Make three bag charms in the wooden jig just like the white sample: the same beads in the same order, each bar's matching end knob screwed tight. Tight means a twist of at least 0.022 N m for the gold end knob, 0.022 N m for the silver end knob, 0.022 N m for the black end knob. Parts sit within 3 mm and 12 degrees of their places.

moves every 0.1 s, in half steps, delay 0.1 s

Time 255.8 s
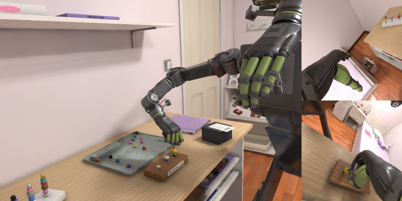C513 R516609491503600498570496429004t517533606i518559608m507545564r490542558l478541552e531543569 L549527364500600500586500552096t515512623i521394624m504394625r487393622l472396602e622529352

hold
Rt500501500i501498499
Rt501500500i500499500
Rt500497501i500502500
Rt500495500i499504500
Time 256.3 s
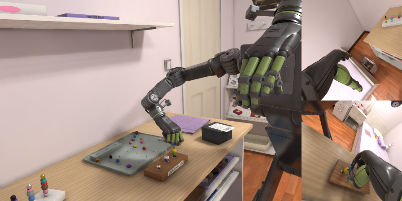C513 R516608491503600498571496429005t518532606i518559608m507545564r490542558l478541552e531543569 L549527364500600500586500552096t515512623i521394624m504394625r487393622l472396602e622529352

Rt499495501i499505500
Rt499498500i499505500m500499504r500499502l500499502
Rm500500506r500498504l500499504
Rt500501499m500500506r501498504l500499503
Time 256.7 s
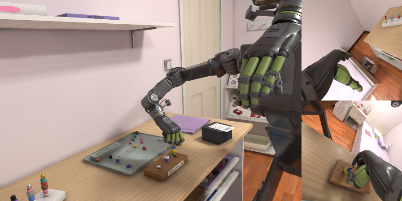C513 R516608491503600498571496429012t517528607i517565608m507544568r490541559l478540554e531543569 L549527364500600500586500552096t515512623i521394624m504394625r487393622l472396602e622529352

R503496501m499500506r501498504
Rr500499503l501500502
R503494501
R501492502m500500501r500500502
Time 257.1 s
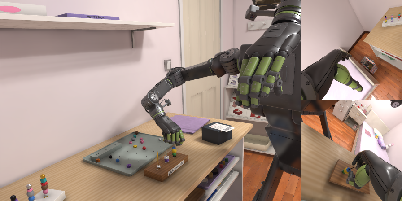C513 R516608491503600498571496429011t517529606i517566608m506544573r490539564l479540557e531543569 L549527364500600500586500552096t515512623i521394624m504394625r487393622l472396602e622529352

R500488500m500500501l500500502
R502480499
R503478501r500501501
R503482501l500499501
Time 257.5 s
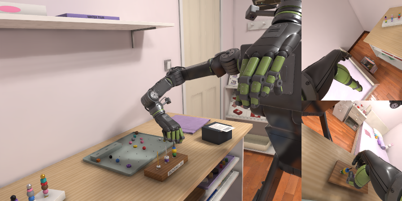C513 R516605491503600498571496429011t517529606i517566608m506543574r490540565l478540559e531542569 L549527364500600500586500552096t515512623i521394624m504394625r487393622l472396602e622529352

hold
R502494499
hold
hold
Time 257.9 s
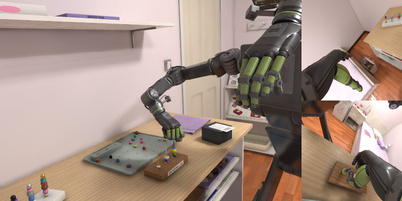C513 R516604491503600498570496429011t517529606i517566608m506543574r490540566l478539559e531542569 L549527364500600500586500552096t515512623i521394624m504394625r487393622l472396602e622529352

hold
Rt501499501i500501502
Rt501493509i498509511
Rt502482517i497523517
Rt500470516i498532513
Rt499470509i500525505
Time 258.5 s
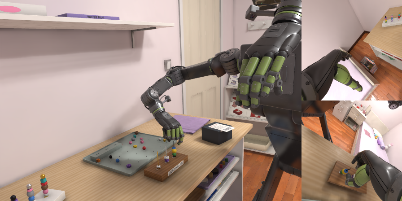C513 R516604491503600498571496429041t519511622i514590625m506544574r490540566l478539559e531542569 L549527364500600500586500552096t515512623i521394624m504394625r487393622l472396602e622529352

Rt498477501i501513500
Rt497489498i501507498
Rt498495499
hold
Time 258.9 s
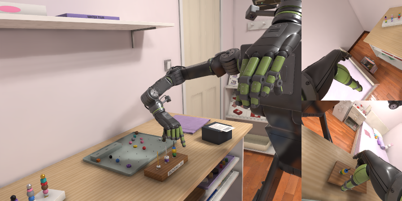C513 R516604491503600498571496429069t516489623i515603625m506544574r490540566l478539559e531542569 L549527364500600500586500552096t515512623i521394624m504394625r487393622l472396602e622529352

Ri500503499
hold
R503494501500504500500t500511501i500488500
R503490501500512500500t500514502i500488501
R499482503500524500500t500515501i500487500
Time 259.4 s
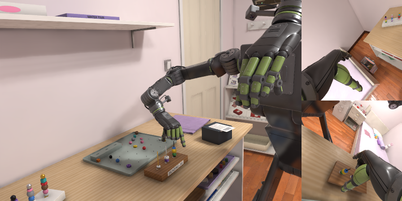C513 R516603491503600498569496428061t515494624i515596626m506544574r490540566l478539559e532541570 L549527364500600500586500552096t515512623i521394624m504394625r487393622l472396602e622529352

R495474508501534502500t500512500i500489500
R486468519501538502500t500510500i500488500
R474468533500538500500t500512500i500488500
R461476546500540500500t500511500i500488500
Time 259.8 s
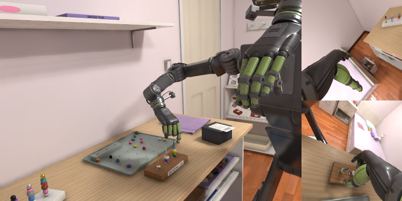C513 R513598493502600498549497413039t515509625i515581626m506544574r490540566l478539559e536535577 L549527365500600500586500552096t515512623i521394624m504394625r487393622l472396602e622529352

R448488559500540500500t500510500i500488500
R440500566500540500500t500509500i500495500
R440508569503540501500t500505500i500498500
R441512568503540501500t500503499i500494499
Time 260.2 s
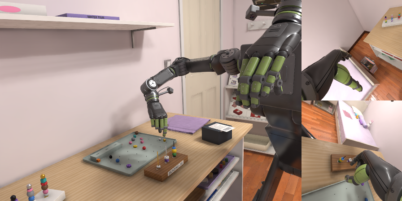C513 R501596506501600498521498402021t515521625i516570626m506544574r490540566l478539559e542529583 L549527365500600500586500552096t515512623i521394624m504394625r487393622l472396602e622529352

R441516568501540502500t500504500i500497500
R440520566501540502500t500505499i500495499
R442522565501540502500t501511498i501491498m500500497r500500498l501501498
R442522565500540500500t500502500i500498500m501500500r499500500l501500500
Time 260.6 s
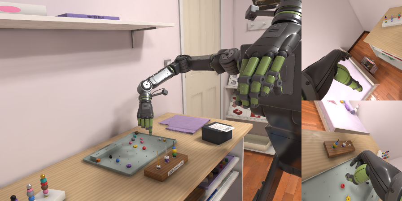C513 R488601521500600499491499400014t516526624i516566625m506544574r490540566l478539559e545527585 L549527365500600500586500552096t515512623i521394624m504394625r487393622l472396602e622529352

R443522567502540499500t499498501i499503501m500500501r500500501
R442524565503538501500
R442526565501538502500
R448526559501540502500
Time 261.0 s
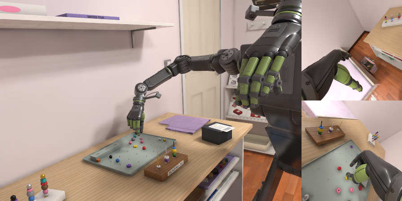C513 R474606535501600499463500407013t515527625i515566626m506544574r490540566l479539559e544529584 L549527365500600500586500552096t515512623i521394624m504394625r487393622l472396602e622529352

R455524552503540501500
R464522540503538501500i500501500
R473520529501534502500
R484516520501528502500
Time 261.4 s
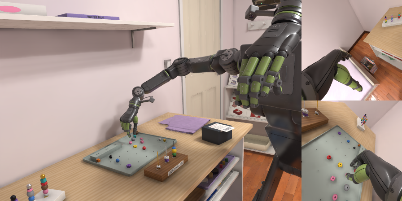C513 R465612546501600500438501422014t515526625i515567626m506544574r490540566l479539559e543531583 L549527365500600500586500552096t515512623i521394624m504394625r487393622l472396602e622529352

R494512509501520502500
R499508503500512500500
hold
R503498501
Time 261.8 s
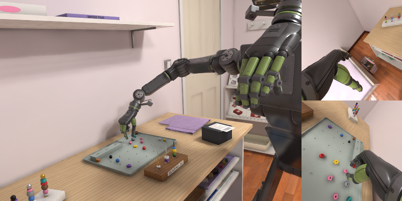C513 R463615548501600500428501431014t515526625i515567626m506544574r490540566l479539559e542532583 L549527365500600500586500552096t515512623i521394624m504394625r487393622l472396602e622529352

hold
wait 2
R502508499501500502500
R503520501
R503528501
